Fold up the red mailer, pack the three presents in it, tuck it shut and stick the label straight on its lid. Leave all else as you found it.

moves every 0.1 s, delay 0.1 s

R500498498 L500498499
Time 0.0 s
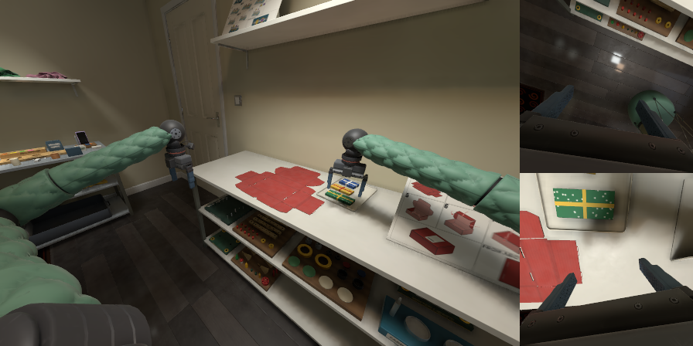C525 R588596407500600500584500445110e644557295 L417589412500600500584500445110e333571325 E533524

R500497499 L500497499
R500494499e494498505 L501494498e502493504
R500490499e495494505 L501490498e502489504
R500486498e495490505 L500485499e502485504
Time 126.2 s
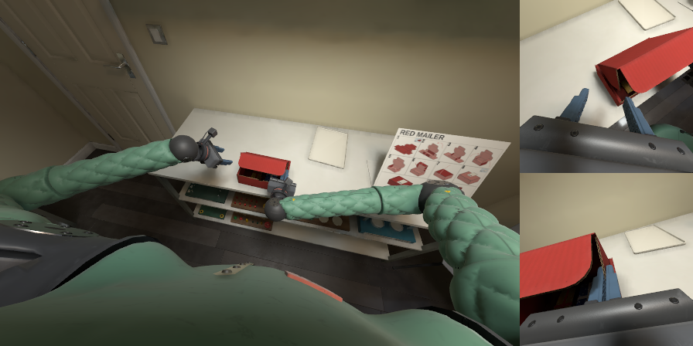C555 R530661366527520594596502472002e636620308 L464643373546576545552518416061e325600292 E512554

L508481501484524520500e543545540
L513484500484523519504e555551546
L526490498487520516500e560543551
L539497496489517514504e563532555
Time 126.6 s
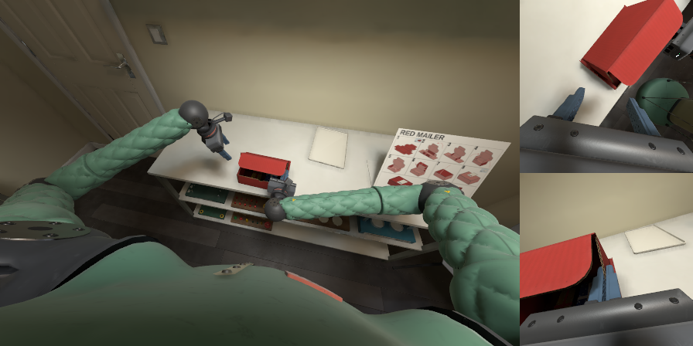C555 R530661366527519594596502472002e636620308 L468636374533594511516506401074e341615307 E512554

L546502495490514513500
L548503495491514512504
L550503495491514512500
L549503495491514512504
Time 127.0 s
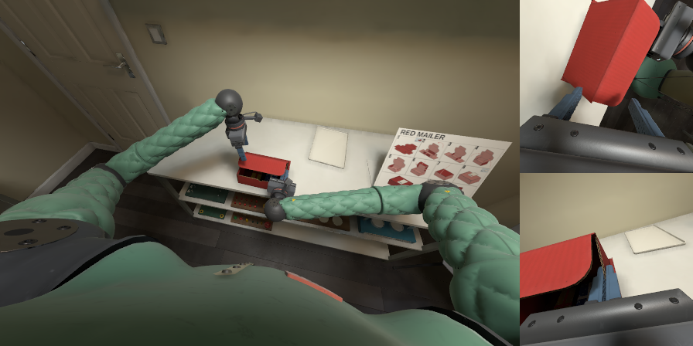C555 R529661366527519594596502472002e636620307 L487637372515599492493493401082e366625329 E512554

L547502495491514512500e562496542
L544502496492513511500e551478544
L529500497495508507500e531478531
L510499498498503503500
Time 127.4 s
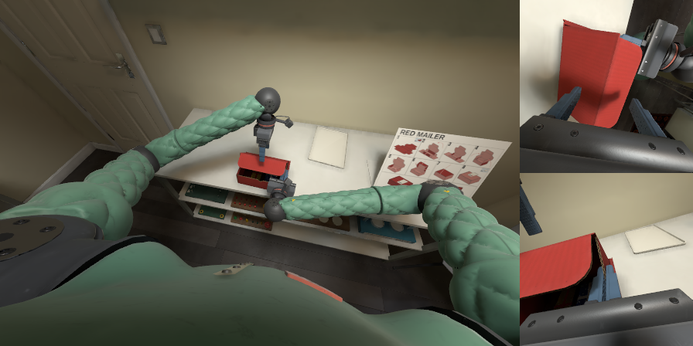C555 R529661365527519594596502472002e635620307 L506639371495597478476478405086e391623348 E512554

hold
hold
hold
hold
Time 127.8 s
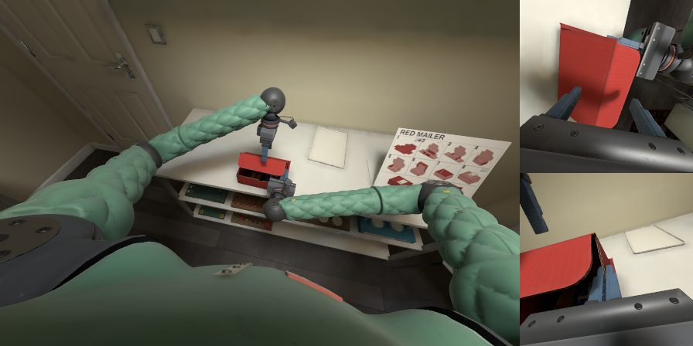C555 R529661365527519594596502472002e635620307 L507639371494597477475476406086e394621351 E512554

L501499500
hold
L500499499
L500499499
hold
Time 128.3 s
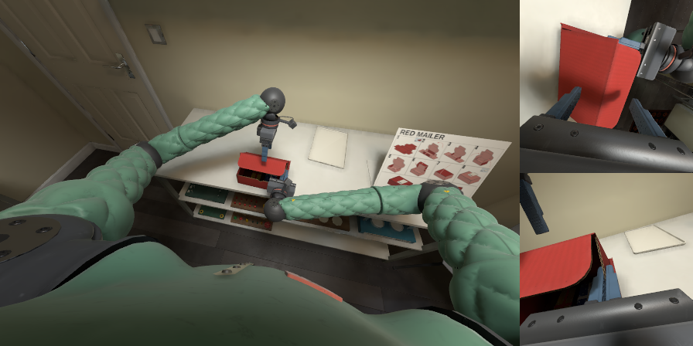C555 R529661365527520594596502472002e635620307 L506639371494597477476476406086e394621351 E512554

hold
L505509495500501500492e500496503
L509519491500501500483e499490506
L509521491502501499500e497487507
L506517493504501499480e496486507
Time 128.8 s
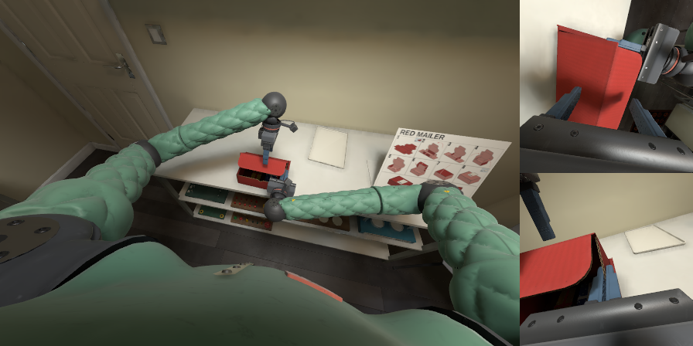C555 R529661365527520594596502472002e635620307 L508643369493597477475476406081e393619352 E512554

L503514494506500498500e493488504
R500499499501499500510 L501510496507500497497e492491501
R500498499500500500508 L500508497508500497500e492496499
R501498499500500500510 L500506497508500498500
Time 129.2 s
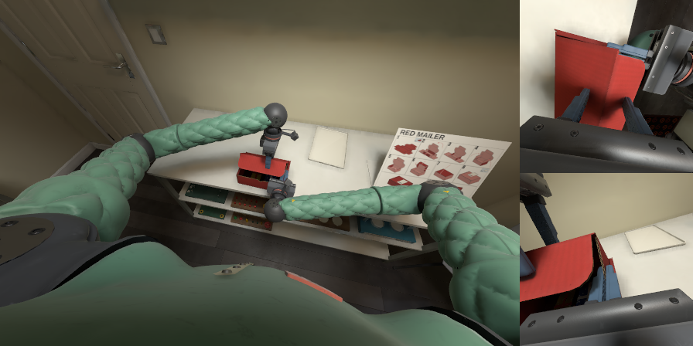C555 R529662365527519595596502472010e635620307 L510650368496599486474485405058e390613353 E512554

L500502499506500499500
L500500499
hold
R499498496
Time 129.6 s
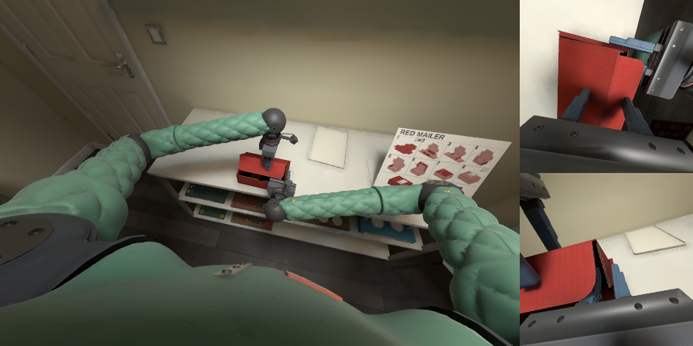C555 R529661366527519595596502473020e635619307 L510651367498600494473493404058e388612353 E512554

R495495480500501500500e498515489
R495492465497501501500e503530471
R512494472487495505500e530510462
R532497489477489510495e558474463 L501500499
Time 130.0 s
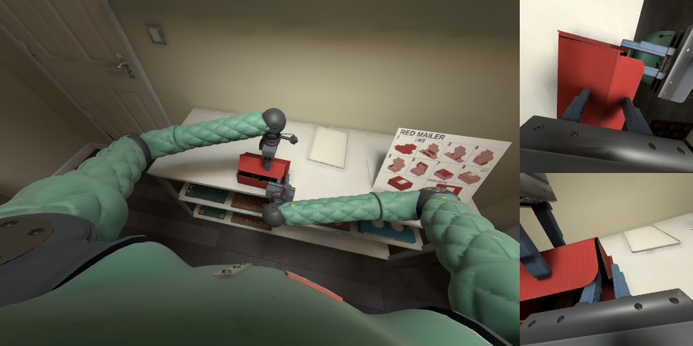C555 R527660358527520594596502472020e636626302 L510651367498600493473493404058e388613353 E512554

R540499505473487513500e566450468
R536501513471488514491e558444474
R526503524471490516500e542447485
R514504534471493518497e525456498
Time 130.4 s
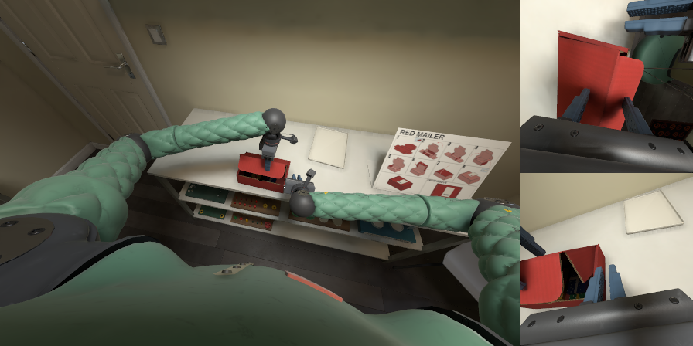C555 R541660359506557582598510486011e659611288 L510651368498600494473493404058e387613353 E512554

R507504539472495518500e513462509
R505503538474495517500e505466515
R505502537476495516500e500473517
R506500536476496515500e494490515
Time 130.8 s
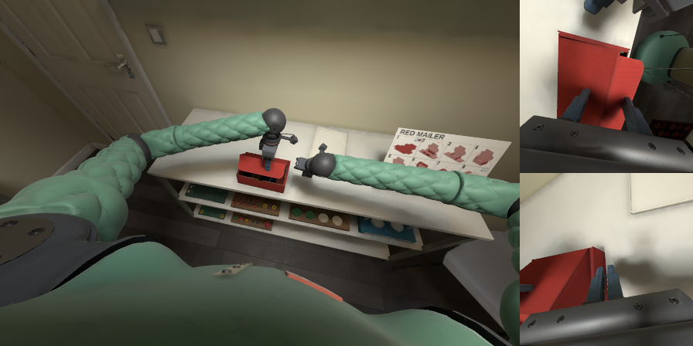C555 R546663374482583553594530486006e667594289 L510651367498600493473493404058e387613353 E512554

R504501534477496515494e487510513
R496505532478496516500e480517518
R486509530481497516500
R472515524487498515500
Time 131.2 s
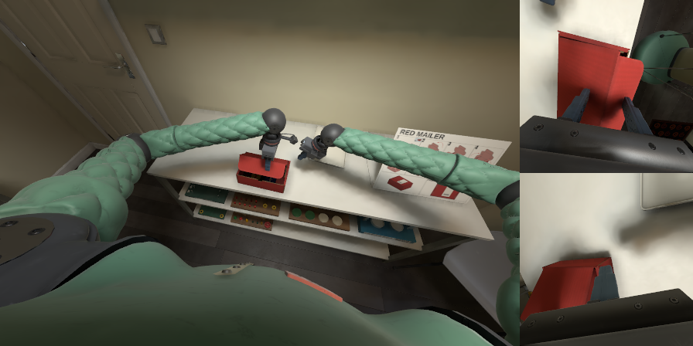C555 R547664389459589521587545479000e662594295 L510651367498600494473493404058e387613353 E512554

R462521517492500514500
R460522509495501511500
R464520504496501509500
R472515495e480518508
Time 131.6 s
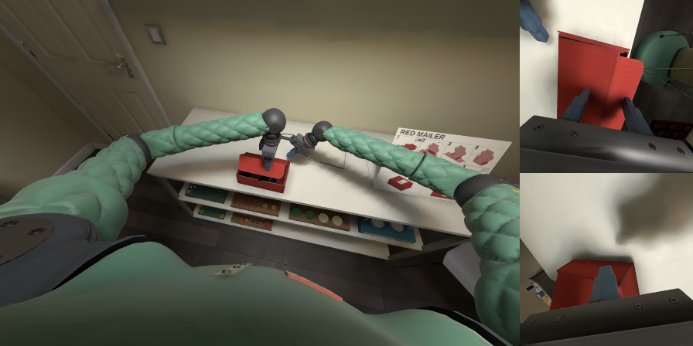C555 R533673397441581507577558472000e651605302 L510651367498600493473493404058e387613352 E512554

R482509488e490509504
R491503490e495505502
Re495505502
R500498499500500501500
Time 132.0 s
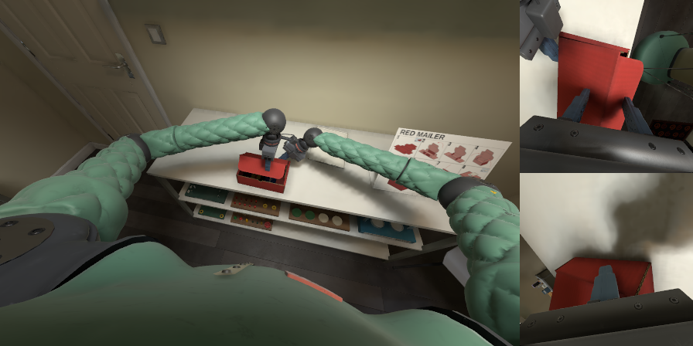C555 R525678395438578506574561471000e646610304 L510651367498600493473493404058e387613352 E512554

hold
R500499499
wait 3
R499499499
hold
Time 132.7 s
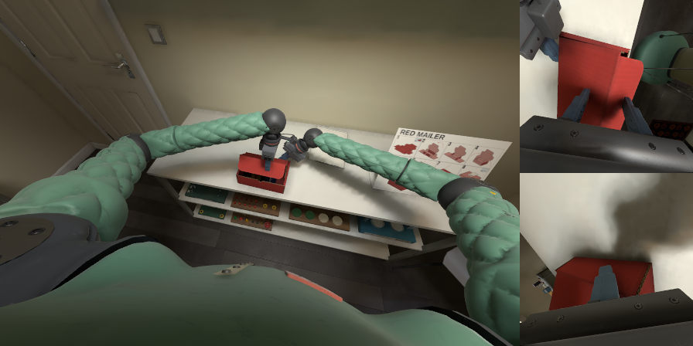C555 R525678395437578506573561471000e646610303 L510651367498600493473493404058e387613353 E512554

hold
hold
L500503499508500497494
L500506499516500495490
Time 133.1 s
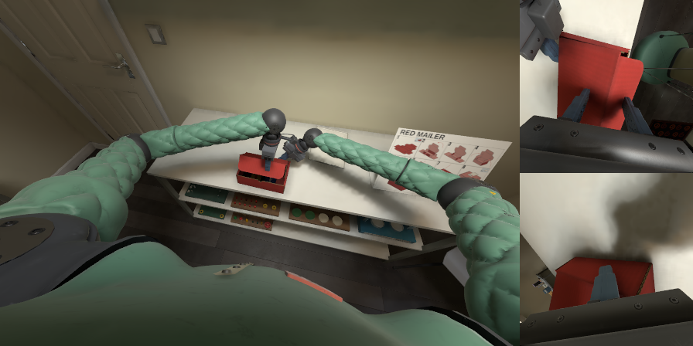C555 R524678395437578506573561471000e646610303 L510651367499600495473495404058e387613352 E512554

L499507498519500495500
L500507499520500495491
L500507500520500495500
L500508500519500495497
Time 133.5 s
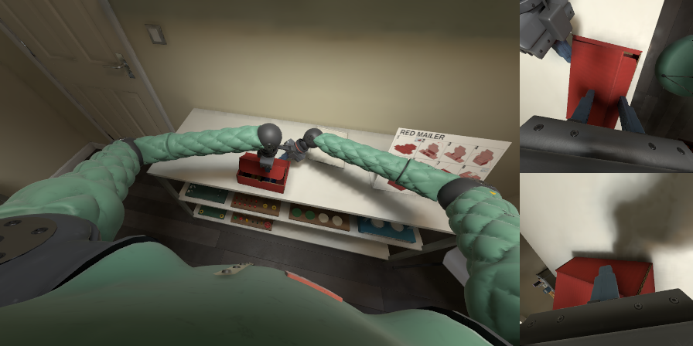C555 R524678395437578506573561471000e646610303 L510655367506597523474523406042e382614349 E512554

L500510498518500495500
L500512497517500495500
L499513496515500496500
L499513495514500496500
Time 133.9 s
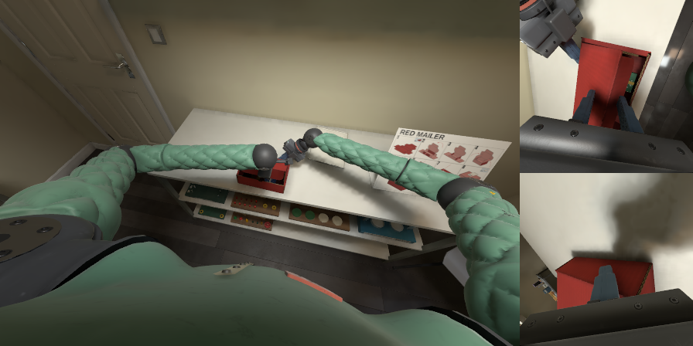C555 R524678395437578506573561471000e646611304 L510659366513588546477548415040e378618344 E512554

L499513495512500496500
L499512495509500498506
L499509494501500500500
L499505494492500502512
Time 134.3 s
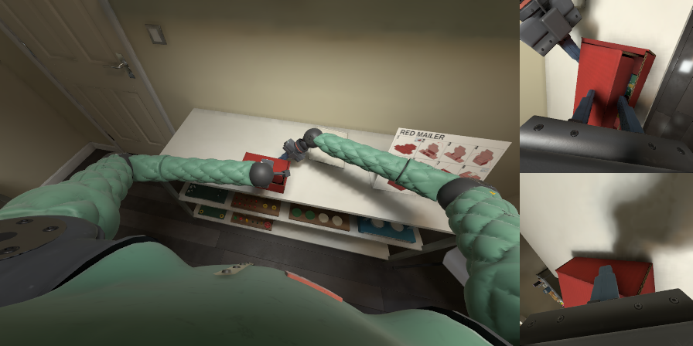C555 R524678395437578506573561471000e646611304 L509665364516579559479561424041e375622339 E512554

L498502494486500504500
L498502494483500505503
L499503494483500505500
L499504493483500505500
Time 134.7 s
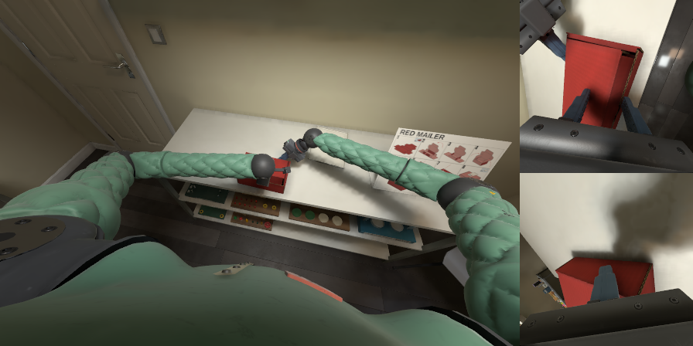C555 R524678395437578506573561471000e646611304 L508666362512590542476543413056e376621341 E512554

L499507494484500504500
L499509496485500504496e508498507
L500510497485500504500
L500509498485500504500
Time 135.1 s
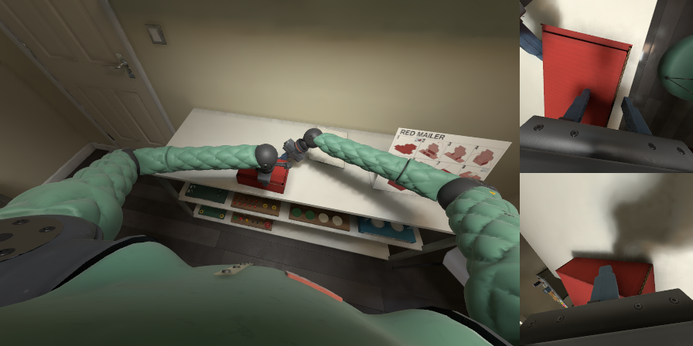C555 R524678395437578506573561471000e646610304 L508669360506598520474521406052e379620343 E512554

L500506498489500503500
L500504499494500502500
L500503499497500501500
L500499499
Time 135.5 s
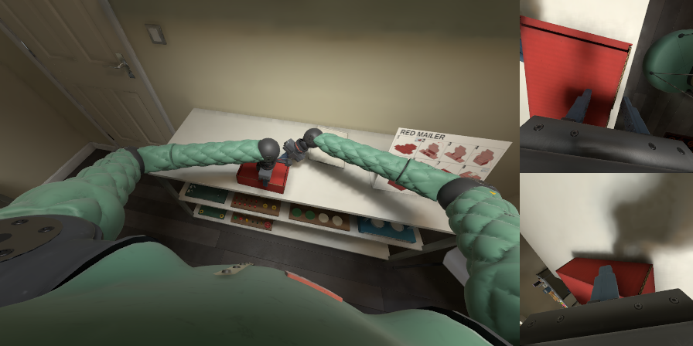C555 R524678395437578506573561471000e646610303 L508672360502600506474506404052e382620344 E512554

L500479499504500499500
L500460499509500498500
L500468498507500498500
L500487498
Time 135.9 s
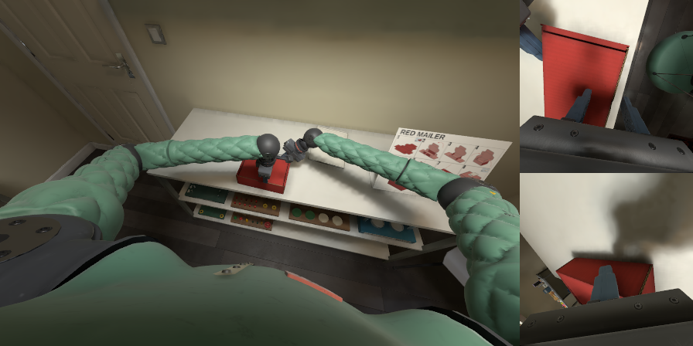C555 R524678395437578506573561471000e646610303 L508662360504599513474513404052e381618346 E512554

hold
hold
R514482500 L480498506497493499497
R528464501500500500510e517482494 L458497513494486497493
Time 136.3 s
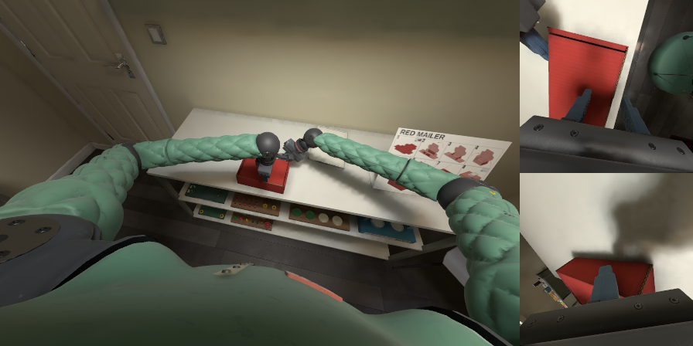C555 R525678395437578506573561471000e646610303 L507661360504599513475513404052e380617346 E512554

R537454503501501501506e522477491 L448496515493483496500
R538454504501501503508e522481487 L449496514493483496495
R541455505501501505500 L451497514493484496500
R544456507501501506508 L451497516493484496496
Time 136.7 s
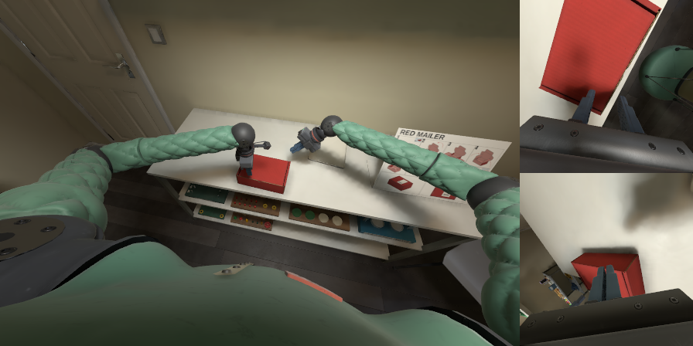C555 R541659397435576508571564470002e657601298 L486660367508600504500504400040e362611336 E512554

R546456507501502506500 L451497516493483496500
R545456507501502506504 L452496515493483496495
R547457507501502506500e515487485 L451495515493483496500e469476477
R547462507502501506500e513489486 L452495515494484496496
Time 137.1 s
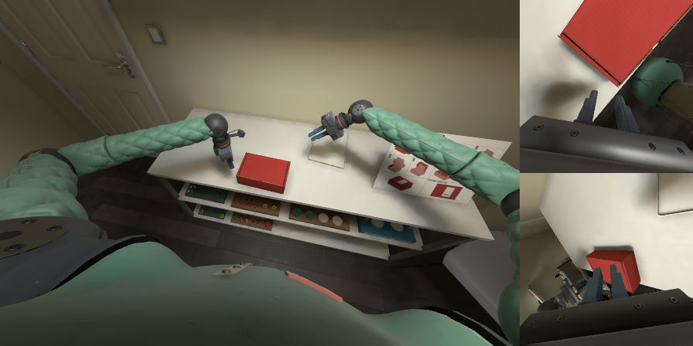C555 R561640400429570511564570470014e667595288 L464659374514599496525492403031e344602324 E512554

R552467508502502506500e512492485 L451496515493484496500
R555472508501502506504e509495488 L451496516493484497495
R558474510501502506500e507496489 L452496516493483497500
R558476510502502507500e506497491 L452496516493483496496
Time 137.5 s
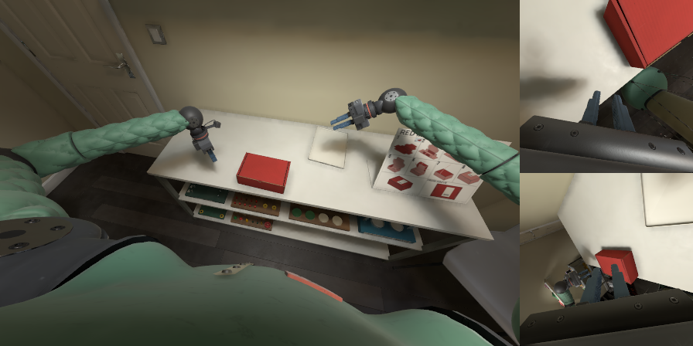C555 R583627405424563514557576469018e674590280 L443657382521597490546481414022e331591313 E512554

R558477509502502507500 L451496515493483496500
R557478508501502506505 L452495515493484496495
R559477508501502506500 L451495516493484496500
R558478509502502506500e499497504 L453495516494484496496
